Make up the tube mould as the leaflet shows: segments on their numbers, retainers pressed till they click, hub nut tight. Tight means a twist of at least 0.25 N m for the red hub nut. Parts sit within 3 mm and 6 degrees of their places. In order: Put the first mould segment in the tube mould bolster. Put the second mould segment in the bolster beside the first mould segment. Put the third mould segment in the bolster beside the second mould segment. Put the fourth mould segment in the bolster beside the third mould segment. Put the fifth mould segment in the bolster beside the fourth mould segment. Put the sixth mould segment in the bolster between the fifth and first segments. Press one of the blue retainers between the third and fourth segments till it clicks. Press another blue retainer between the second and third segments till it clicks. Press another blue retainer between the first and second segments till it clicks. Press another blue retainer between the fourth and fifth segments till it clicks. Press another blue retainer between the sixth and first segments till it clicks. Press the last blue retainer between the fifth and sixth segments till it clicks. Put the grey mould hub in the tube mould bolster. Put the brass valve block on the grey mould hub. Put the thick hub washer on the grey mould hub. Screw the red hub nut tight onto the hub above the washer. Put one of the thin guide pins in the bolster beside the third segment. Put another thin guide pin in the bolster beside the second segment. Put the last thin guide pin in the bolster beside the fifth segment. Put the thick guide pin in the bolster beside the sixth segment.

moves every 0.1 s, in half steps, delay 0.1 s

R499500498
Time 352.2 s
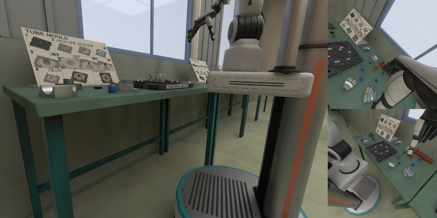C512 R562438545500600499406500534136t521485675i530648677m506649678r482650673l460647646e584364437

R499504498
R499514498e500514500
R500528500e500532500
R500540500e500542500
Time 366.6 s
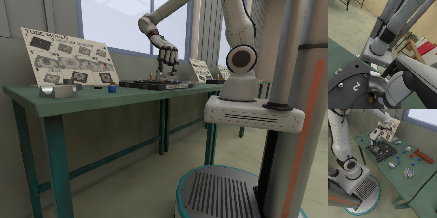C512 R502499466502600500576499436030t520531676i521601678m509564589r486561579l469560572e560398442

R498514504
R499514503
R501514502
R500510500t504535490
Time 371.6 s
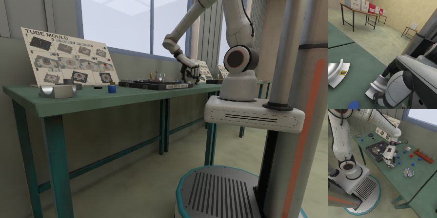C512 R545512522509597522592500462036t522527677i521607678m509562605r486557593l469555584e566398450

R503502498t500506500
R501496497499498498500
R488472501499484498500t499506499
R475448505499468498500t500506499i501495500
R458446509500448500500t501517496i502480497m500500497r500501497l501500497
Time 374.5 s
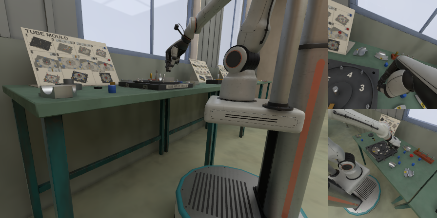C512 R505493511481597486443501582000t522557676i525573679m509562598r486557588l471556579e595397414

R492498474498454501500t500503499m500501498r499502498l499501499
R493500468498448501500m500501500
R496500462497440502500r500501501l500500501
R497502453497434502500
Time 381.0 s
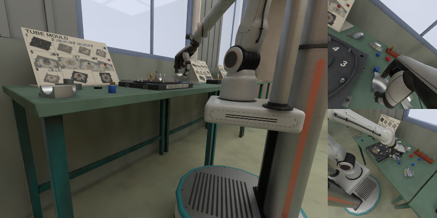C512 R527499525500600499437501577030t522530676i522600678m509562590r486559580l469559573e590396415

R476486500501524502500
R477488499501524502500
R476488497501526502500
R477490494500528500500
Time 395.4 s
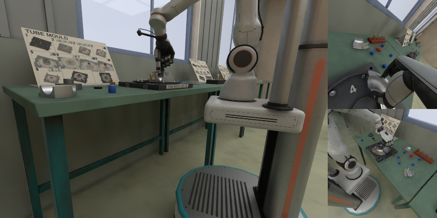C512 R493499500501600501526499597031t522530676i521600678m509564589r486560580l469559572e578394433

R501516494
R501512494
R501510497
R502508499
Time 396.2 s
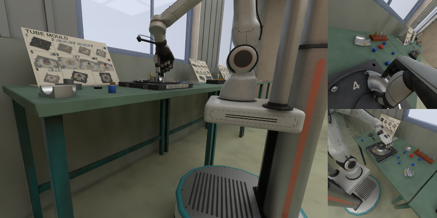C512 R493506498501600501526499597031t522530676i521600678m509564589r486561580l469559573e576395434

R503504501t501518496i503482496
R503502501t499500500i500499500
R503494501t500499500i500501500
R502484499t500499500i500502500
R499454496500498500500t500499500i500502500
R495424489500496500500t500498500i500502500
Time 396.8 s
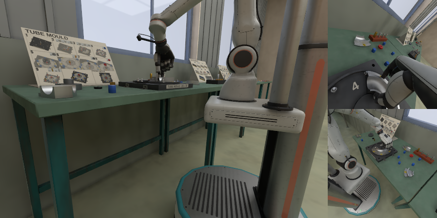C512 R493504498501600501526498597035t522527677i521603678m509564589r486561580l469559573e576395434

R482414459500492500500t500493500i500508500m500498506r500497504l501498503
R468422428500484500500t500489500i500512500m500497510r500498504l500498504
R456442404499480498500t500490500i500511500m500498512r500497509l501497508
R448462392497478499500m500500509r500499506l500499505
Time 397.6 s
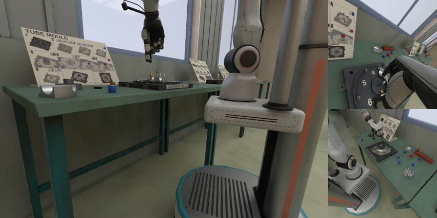C512 R476482463501600503500497600053t521515677i521617678m509562604r486558590l469556581e582394431

R445504385496476501500r500500503l501500502
R444508383496474501500r500499502
R445512385496474501500l500499502
R445514385496474501500
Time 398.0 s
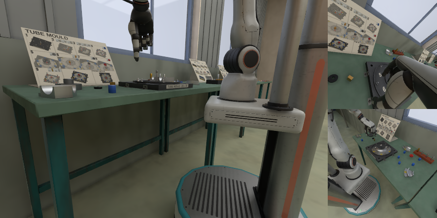C512 R464483438502600503481497598053t521515677i521617678m509562605r486557593l470556584e573395429

R447516386496476501500
R445518385494474502500l501500500
R447520386494474502500
R447522386497476502500
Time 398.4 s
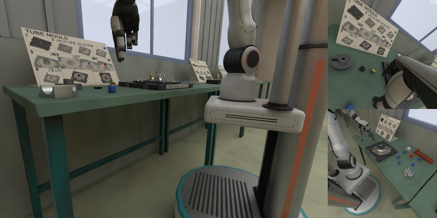C512 R452486412502600502464499593053t521515677i521617678m509562605r486557594l470555585e562397422

R446524389497476502500
R447526386496474501500
R447530386496474501500
R447534386497476502500
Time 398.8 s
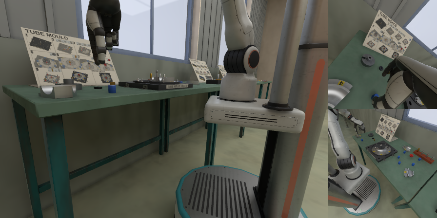C512 R440492388502600502447499585053t521515677i521617678m509562605r486557594l470555584e550403413

R449536394495476503500
R452540397495478503500
R462542417497482502500
R473544439497486502500
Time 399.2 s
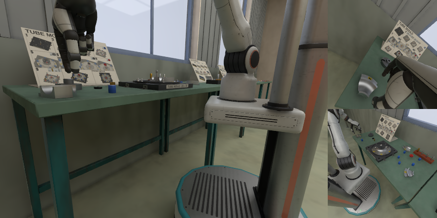C512 R429500365502600502434500575053t521515677i521617678m509562605r486557594l470555584e539412401

R486526469
R496508491497496502500
hold
hold
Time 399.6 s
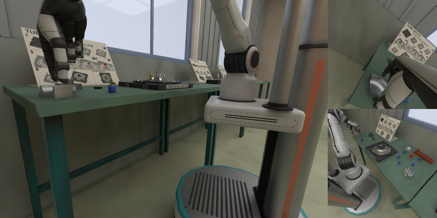C512 R426505359502600501430500572053t521515677i521617678m509562605r486557594l470555584e535417397

hold
R501512504498500501500t500505500i501496500
R498524508
R498530508499500503500t500505500i500495500
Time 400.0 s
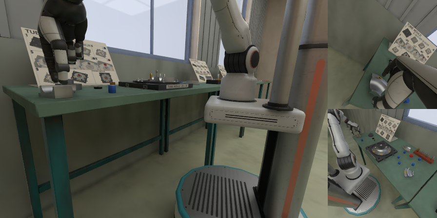C512 R426507359501600500430500572049t521518677i521615678m509562605r486557594l470555584e535417397

R501526504t500504500i500495500
R504522502t500504500i500495500
R501514502t500504500i500494500
R501506502t500504500i500494500
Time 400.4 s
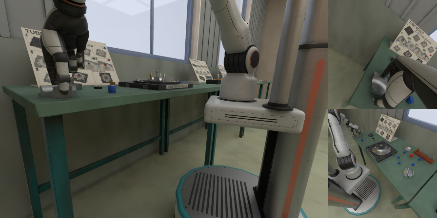C512 R425513360500600500430500572041t522523677i521609678m509562605r486557594l470555584e534418397

Rt500504500i500494500
Rt500504500i500494500
R504502499499500498500t500505500i500493500
Rt500505500i500493500
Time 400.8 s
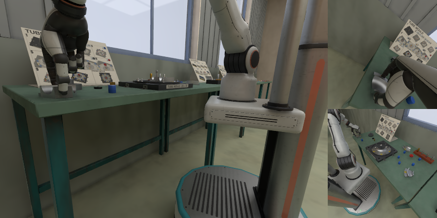C512 R425513360499600500430499572035t522527677i521605679m509562605r486557594l470555584e534418397

Rt500499500i500493500
Rt500507499i501491498
Rt501520496i503478495m500500496r500501496l500501497
R503500501t503533492i505467490r500500496l501500496
R505494504t503535490i505465489m500500495r500500496l501501496
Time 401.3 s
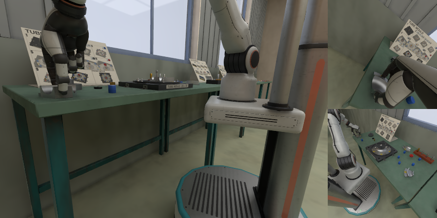C512 R425513360499600500430499572030t521530677i521601678m509562603r486558591l470556583e534418397

R513472525t503536490i505464489m500500495r500500496l501501496
R521450551r500500496
R530442586m500500496r500501496l500501497
R540450608500498500500m500500496r500501496l500501497
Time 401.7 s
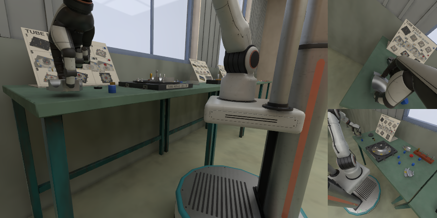C512 R428507368500600500430500572029t522531676i522601678m509562597r486557586l470557578e537414401

R545462619
R545468619m500500496r499501496l500501497
R546476621502500499500
R545478622m500501497r499501497l500501497
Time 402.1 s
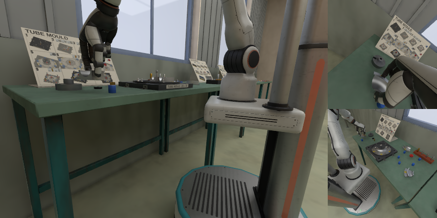C512 R437501394500600499430501571029t522531676i522601678m509562592r486558582l470558574e551402415

R546480624503498501500
R546482621m500502498r500502499
R547482623
R545484622502500499500
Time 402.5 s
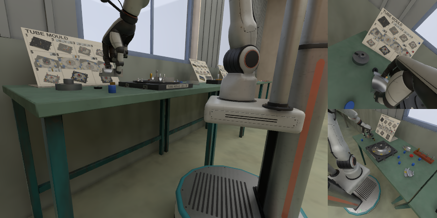C512 R447498421500600499428501570030t522531676i522601678m509564589r486560580l469559572e566396426

R544486620
R545486622504500499500
R546486624
R546488624503498501500
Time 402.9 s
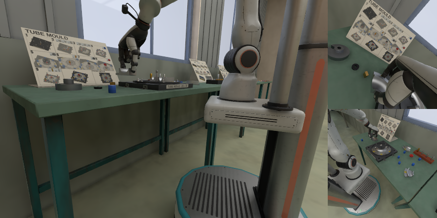C512 R456496447501600499428502569030t522531676i522601678m509564589r486560580l469559572e579394431

R547490623
R546490621
R544492620504500499500
R542494614
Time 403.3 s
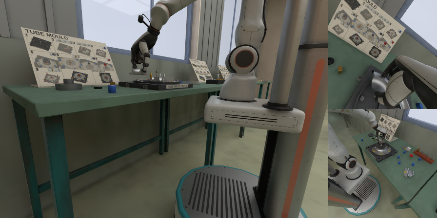C512 R466496474501600498427502568030t522531676i522601678m509564589r486560580l469559572e587394430

R536500599
R528504573
R514502539
R503498512
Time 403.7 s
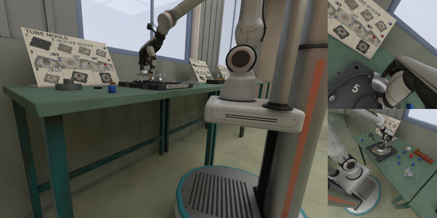C512 R473497493501600498427502568030t522531676i522601678m509564589r486560580l469559572e586394430

hold
R501494497503500501500
R502494499
hold
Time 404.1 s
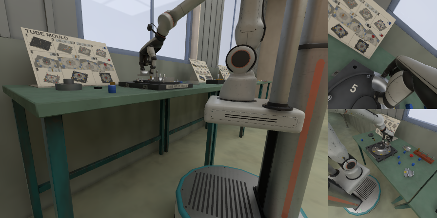C512 R473497493501600499427501568030t522531676i522601678m509564589r486560580l469559572e585394430

hold
R499498498504498502500
R499504498505498504500t504535490r500501499
R499512498
R500518500
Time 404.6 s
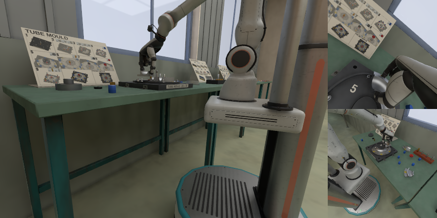C512 R472498493500600501426499567030t522531676i522601678m509564589r486560580l469559572e586394430

R503522498
R507518495
R505514497
R503512498
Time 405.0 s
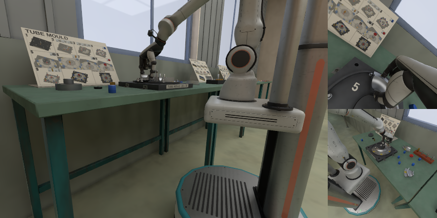C512 R473504493500600501426499568030t523531676i522601678m509564589r486561579l469559572e584394431

R502512499
R502510499
R501504502
hold
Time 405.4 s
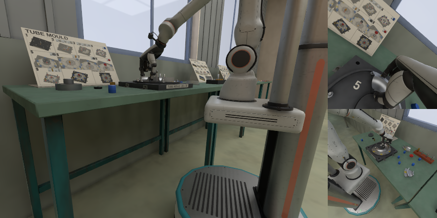C512 R473506492500600501426499567031t522530676i522600678m509564589r486561579l469559572e583394431

hold
R503506501t502527494i503473493
R503502501t501509498i501491498
R503496501t500499500i500501500
R501486502t500499500i500501500
R498460511t500498500i500501500
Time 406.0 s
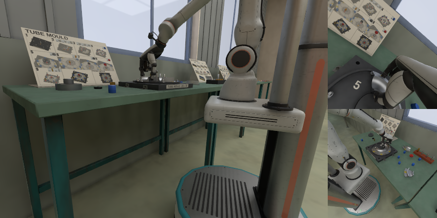C512 R473506492500600501426499567033t523529676i522602678m509564589r486561579l469559572e583394431

R495442528t500498500i500502500
R486452565t500497500i500505500m500499503r500499502l500499502
R476472599499502498500t500492500i500510500m500499508
R469488618t499490500i500512500m500499508r500497508l500499506
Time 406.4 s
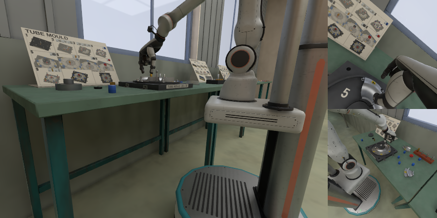C512 R470496502499600501426499568039t522525677i522606678m509563591r486560580l469559573e583394431

R470494620m500500509r500498506l502496506
R473498620500502500500m500499508l501498508
R473502620m500499507r500500503l501499506
R470508620r500500503
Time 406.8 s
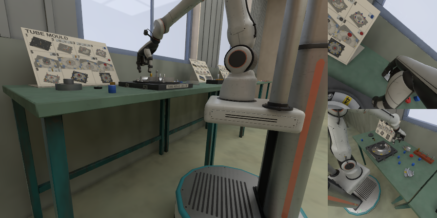C512 R463495528501600499427501568052t521516677i522616678m509562603r486558587l470555581e567397444

R471512617r500500503l500500502
R473518613503502501500r500500503l500500501
R475524605r500500503
R479534582502502503500l501500501
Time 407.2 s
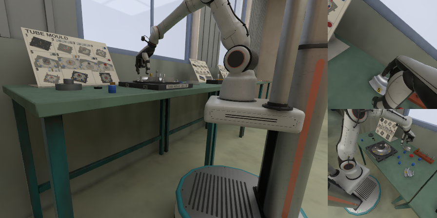C512 R457499554502600498427503569052t521516677i522616678m509562605r486558591l469556584e554405461

R488538557r500499502
R493524529
R498506508504502502500
hold
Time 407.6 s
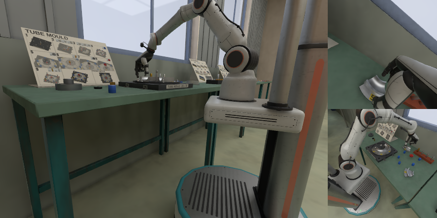C512 R454505564501600498428502569052t521516677i522617678m509562605r486557594l470556585e548412471

hold
hold
hold
R501498497
hold
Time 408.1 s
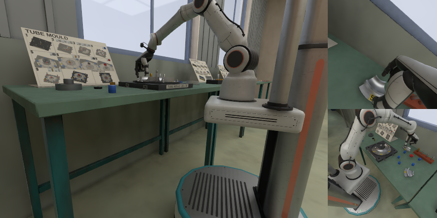C512 R454505564501600499428501569052t521516677i522617678m509562605r486557594l470556585e548412471

R502496496
hold
hold
hold
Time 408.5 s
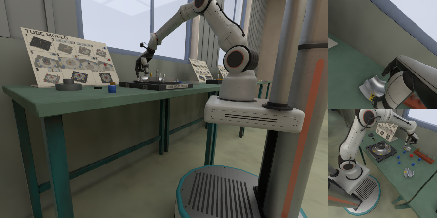C512 R454505564500600500428501569052t521516677i522617678m509562605r486557594l470556585e548412471

R499510503t500503500i500498500
R499524506500502500500t500505500i500496500
R499532506t500505500i500495500
R499530503t500505500i500495500
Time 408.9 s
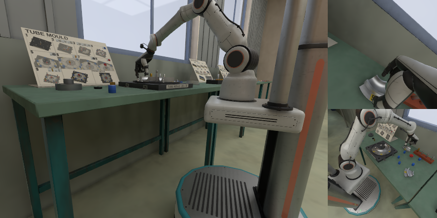C512 R453508565501600499428501570049t521518677i522615678m509562605r486557594l470556585e547413472

R503522501500500500500t500504500i500495500
R502512499t500504500i500494500
R502504499t500504500i500494500
R501502497t500504500i500494500
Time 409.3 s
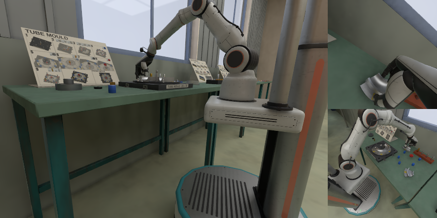C512 R453513565501600499429501570040t521523677i522608678m509562605r486557594l470556585e546414473

Rt500504500i499494500
Rt500505500i499494500
Rt500505500i500499499
Rt500505500
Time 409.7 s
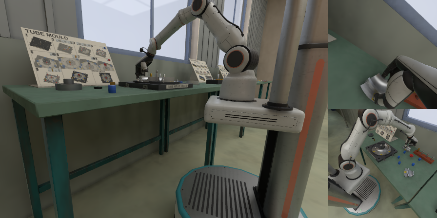C512 R453513565501600499429501570035t521526677i521603679m509562605r486557594l470556585e546414473

Rt500505500
Rt500506500
R502498499t500506499i500495499
R503492498t502519496i502482497m500500497r499501497l500500497
R504470488501508502500t503531492i504470492m500499495r500500496l501500496
R505444475501516502500t503534490i505466490r500500496
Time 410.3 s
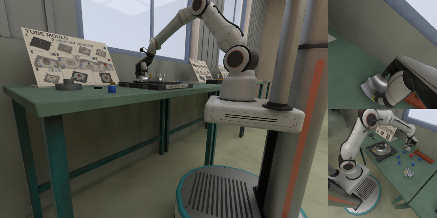C512 R453513565501600499429502570030t521531677i521603678m509562604r486557593l470556584e546414473

R506434459503524501500t503534491i505464490m500500495r500500496l501501496
R507436449502530499500m500500495r500500496
R508450441500534500500r500500496l501501497
R509460438502538499500t503535490i503465489m500500496r500501496l500501497
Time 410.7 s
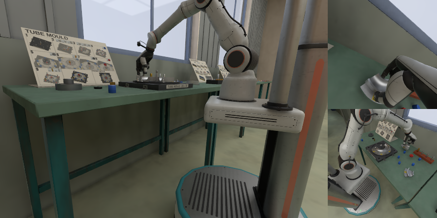C512 R455504557500600499442501581029t521531677i524602678m509561597r486557587l470556579e549408464

R510466430501544497500m500500496r500501496l500501497
R511464420499552498500
R513464406499560498500m500501497r499501497l500501497
R515468395499566496500
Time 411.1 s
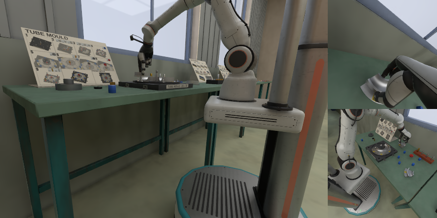C512 R457498542499600499473501596029t521531677i523602678m509561593r487558583l470558575e553403454

R517472387499572496500t504535490m500502498r499502498l500501498
R517474387498574497500
R517480387498574497500
R517484384497574495500m500501499r500502498
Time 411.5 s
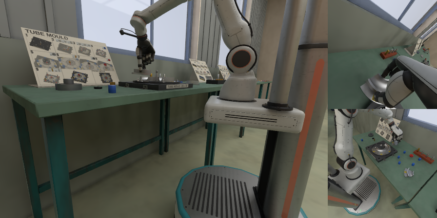C512 R461493519499600501525500597030t521531677i523602678m509563590r486559581l469559573e551402445

R519488386495572496500
R517490387496572498500
R518496388496572498500
R518502391494570499500
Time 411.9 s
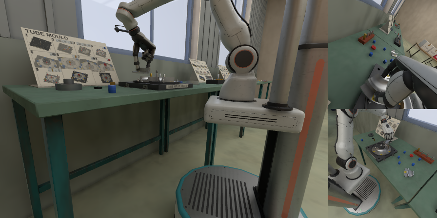C512 R465492494500600502572499569030t522531677i523602678m509564589r486561579l469559573e543404441

R515514412494556499500
R510520437494540499500
R506512467494522499500
hold
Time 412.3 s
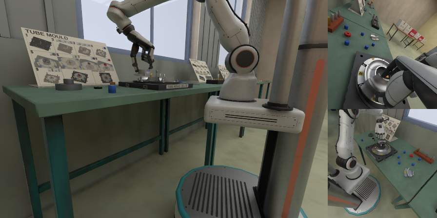C512 R468496475500600502594499533030t522531677i523602678m509564589r486561579l469559572e538407440

R503492501497502499500
hold
hold
hold
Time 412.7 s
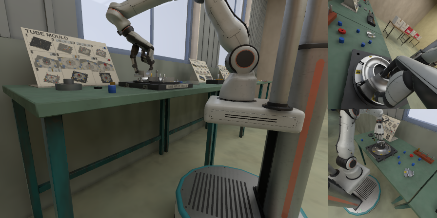C512 R469497474501600500596499529030t522531677i523602678m509564589r486561579l469559572e537408440

R502492499498500501500
R503492501
R504490502496504508500
R505488504492506513500
R505490504494504509500
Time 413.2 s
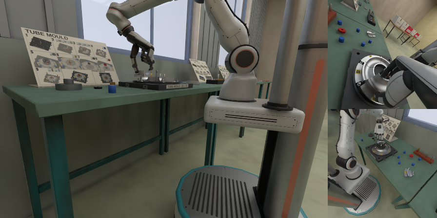C512 R469497474499600499596501528030t522531677i523602678m509564589r486561579l469559572e538407440

R503500501
R500512500
R502518499
R506518501
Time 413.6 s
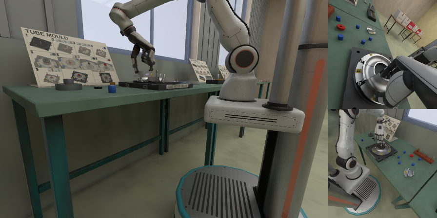C512 R469498474496600496596505526030t522531677i523602678m509564589r486561579l469559572e539407441

R508516502
R507512503
R506510501
R503508501
